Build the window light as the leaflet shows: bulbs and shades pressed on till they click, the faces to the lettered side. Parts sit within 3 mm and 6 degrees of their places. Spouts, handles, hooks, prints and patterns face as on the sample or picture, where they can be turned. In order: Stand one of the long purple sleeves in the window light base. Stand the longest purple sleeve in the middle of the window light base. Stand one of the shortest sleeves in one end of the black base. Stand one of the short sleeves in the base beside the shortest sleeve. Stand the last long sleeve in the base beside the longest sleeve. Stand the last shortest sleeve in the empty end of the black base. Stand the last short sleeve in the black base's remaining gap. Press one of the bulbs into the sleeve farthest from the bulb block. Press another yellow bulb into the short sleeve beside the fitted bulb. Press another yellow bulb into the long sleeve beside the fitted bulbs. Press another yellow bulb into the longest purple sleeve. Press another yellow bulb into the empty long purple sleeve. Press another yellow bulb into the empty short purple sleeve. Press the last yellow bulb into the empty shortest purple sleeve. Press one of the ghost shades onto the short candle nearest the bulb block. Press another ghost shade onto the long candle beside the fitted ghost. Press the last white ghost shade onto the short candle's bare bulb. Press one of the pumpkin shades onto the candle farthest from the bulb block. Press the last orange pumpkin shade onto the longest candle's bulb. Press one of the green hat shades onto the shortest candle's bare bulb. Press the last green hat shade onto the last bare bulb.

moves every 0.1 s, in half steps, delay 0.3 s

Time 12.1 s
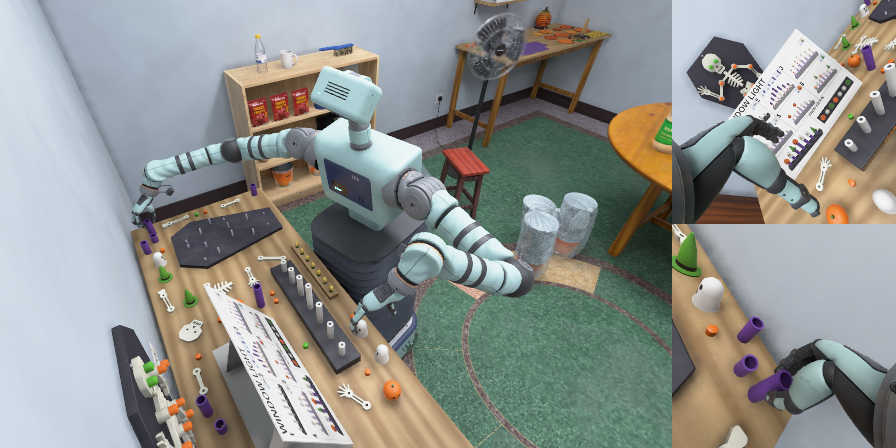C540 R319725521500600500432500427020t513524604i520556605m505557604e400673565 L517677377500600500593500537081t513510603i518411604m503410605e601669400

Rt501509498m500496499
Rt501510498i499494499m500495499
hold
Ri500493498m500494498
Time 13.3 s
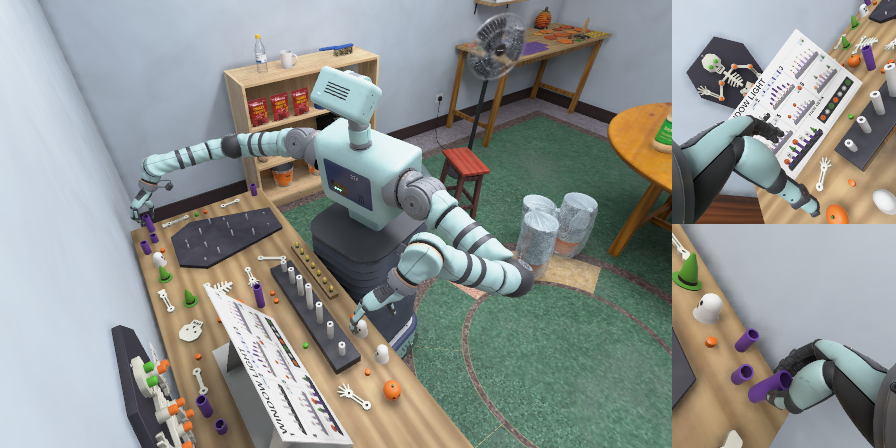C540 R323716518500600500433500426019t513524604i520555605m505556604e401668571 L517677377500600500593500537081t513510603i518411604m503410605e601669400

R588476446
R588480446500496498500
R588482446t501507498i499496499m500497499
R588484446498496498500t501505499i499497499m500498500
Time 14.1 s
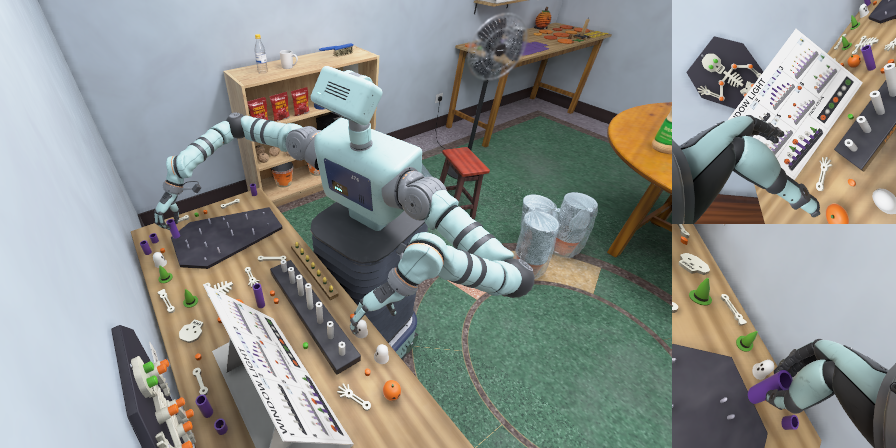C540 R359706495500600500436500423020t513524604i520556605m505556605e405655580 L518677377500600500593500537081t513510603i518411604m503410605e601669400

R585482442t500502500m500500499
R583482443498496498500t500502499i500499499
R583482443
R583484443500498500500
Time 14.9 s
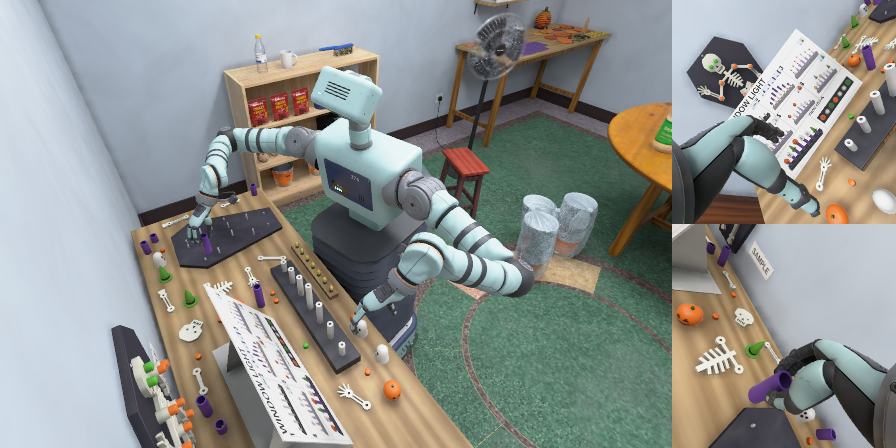C540 R395700469500600500439500421021t513523604i520556605m506556604e397664561 L518677377500600500593500538081t513510603i518411604m503410605e601669400

R592482455500496500500
R592482457t502517495
R595482461500498498500m500493498
R595484465500496498500t502515496i499491498e511494403
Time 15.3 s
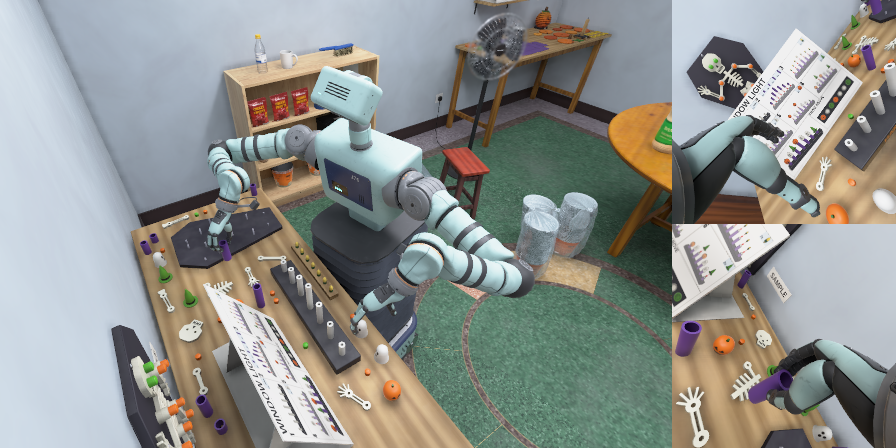C540 R415697458499600500441500419018t513525604i520555605m505555604e394666542 L518677377500600500593500538081t513510603i518411604m503410605e601669400

R596484469t501513496i499493498m500495498e517488402
R597482473498498498500t501510498i499494499m500496499
R597484475498498498500t501507498i499496499m500497499
R597486475500496498500t500505499i500497499m501498499
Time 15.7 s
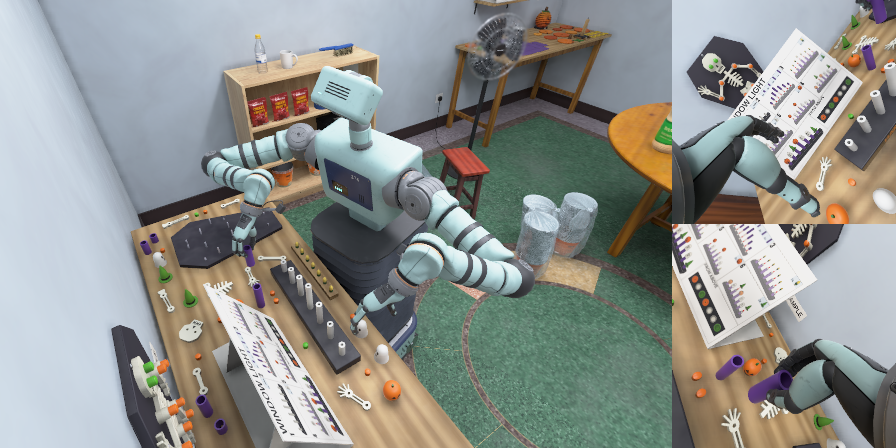C540 R436694449499600500443500418018t513525604i520555605m505555605e396663520 L518677377500600500593500538081t513510603i518411604m503410605e601669400

R595490475t500504499
R586494479500498500500t500503500i500498500m500499500e549476418
R573500485500498500500t500502500
R545510492500498498500
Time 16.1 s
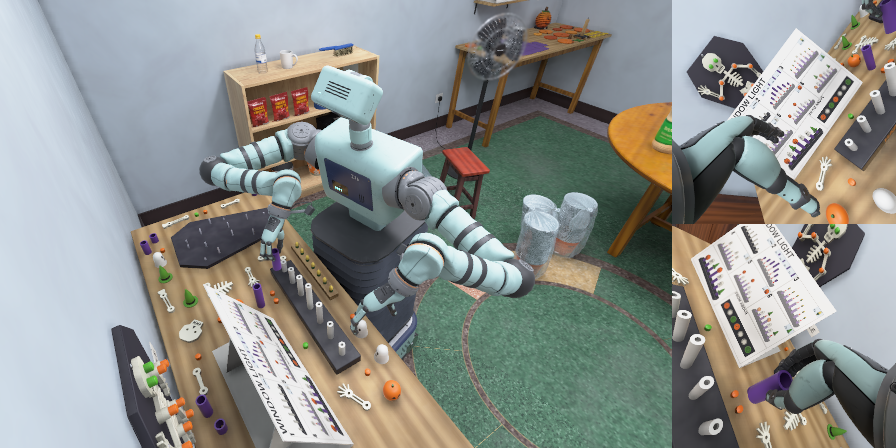C540 R457691443500600500445500417019t513523604i520555605m506556605e405654498 L518677377500600500593500538081t513510603i518411604m503410605e601669400

R520518497m500499500
R506514501t500502499i500499499
R501504504
hold
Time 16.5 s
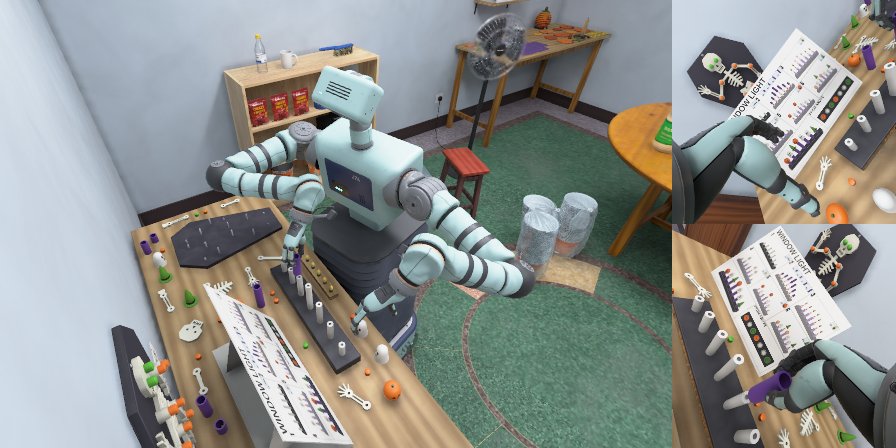C540 R468694440500600500446500416020t513523605i520555606m505556605e412653488 L518677377500600500593500537081t513510603i518411604m503410605e601669400

Rt500501500
Rt501506499i499497500m500498499
Rt501510498i499495500m500496499
Rt501512497i499495499m500496498
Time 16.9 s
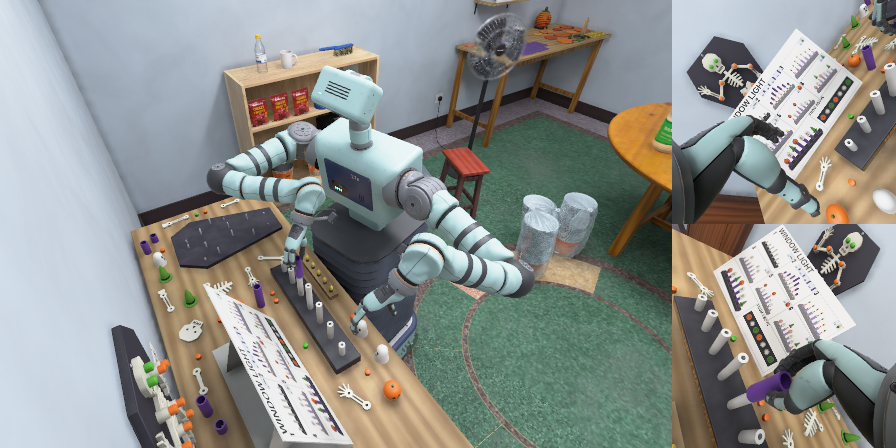C540 R468695440500600500446500416021t512522604i520556605m505556605e412654488 L518677377500600500593500537081t513510603i518411604m503410605e601669400

R497498505t501508498m500497499
Rt501505499i499497499
Rt501504499m500498499
Rt500503499i500498499m500499499
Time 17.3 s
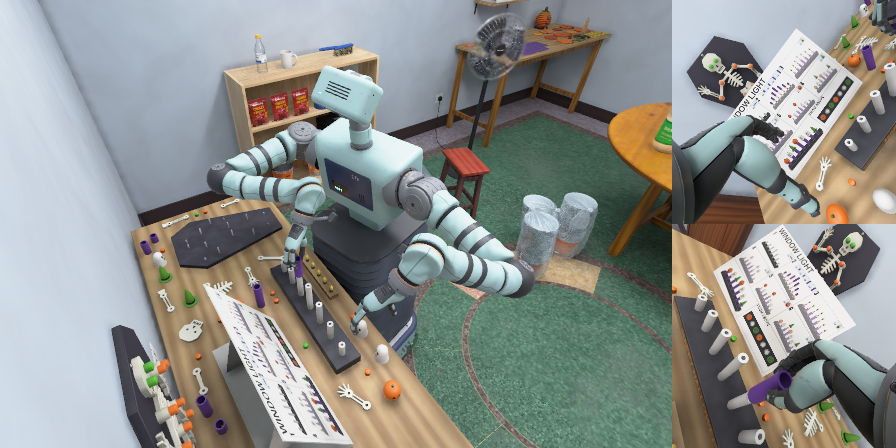C540 R468695440500600500446500416019t513524604i520555605m505556605e412654488 L518677377500600500593500537081t513510603i518411604m503410605e601669400

Rt500502500
Rt500502500i500499500m500500501
Rt500505499i499498500m500499500
Rt501508498i499496499m500497499
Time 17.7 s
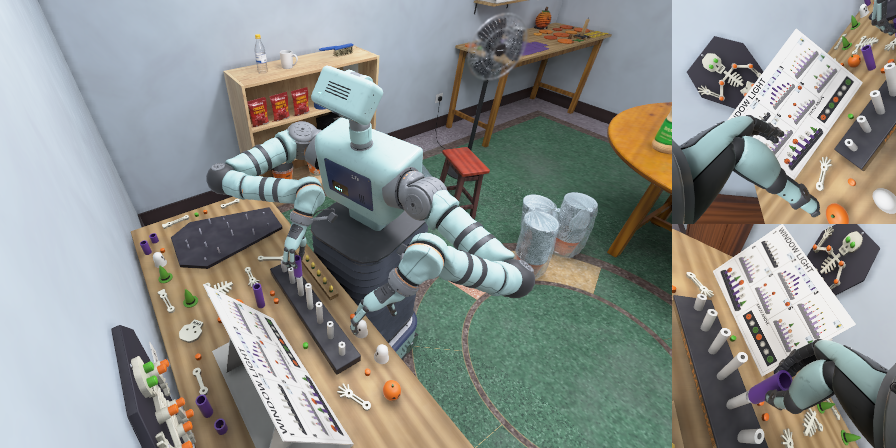C540 R468695440500600500446500416020t513523604i520555605m505556604e412654489 L518677377500600500593500537081t513510603i518411604m503410605e601669400

Rt500505499i499497499m500498499
hold
Rt500503500
hold
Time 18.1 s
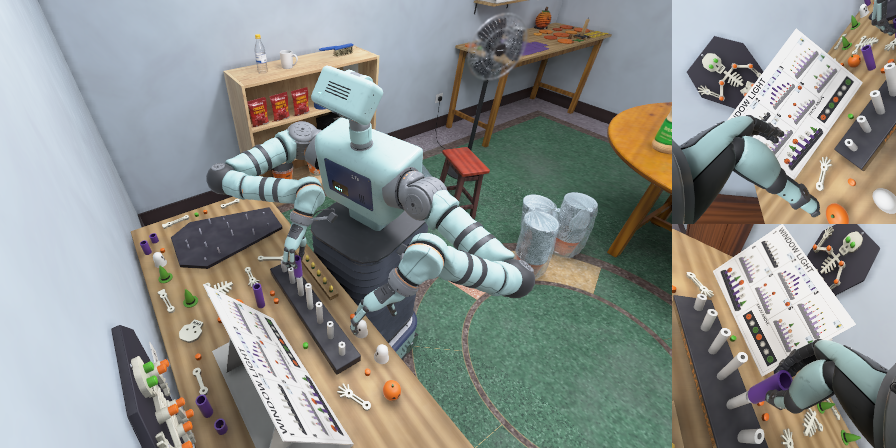C540 R468695440500600500446500416019t513524604i520555605m505556605e412654489 L518677377500600500593500537081t513510603i518411604m503410605e601669400

R501502504498500500500t500502499i500498500m500499500
R505510507494500501500
R506516509494500501500
R503520506
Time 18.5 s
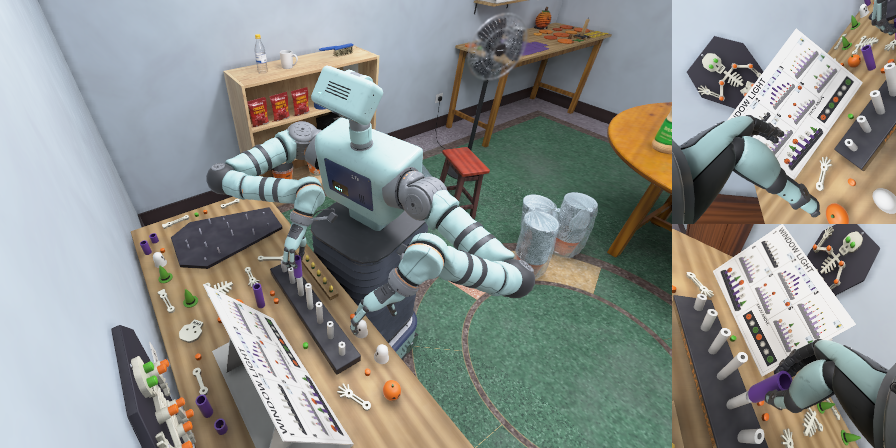C540 R468695440500600500446500416020t513523605i520555605m505556605e412655489 L518677377500600500593500537081t513510603i518411604m503410605e601669400

R501516504
Rt501505500
R500500502t501507499i500497499m500498499
Rm500497499
